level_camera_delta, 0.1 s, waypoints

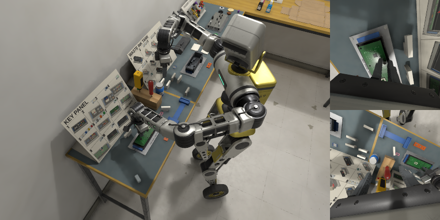R 6 828 935, -1 100 1, 16 1 -99, 76. L -116 1064 677, 0 100 0, -56 0 83, 15. Base. Camera 1960, 1 78 62, 100 -2 0

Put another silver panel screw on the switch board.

R500500501499500500500 L500496500500499500500 B499500500
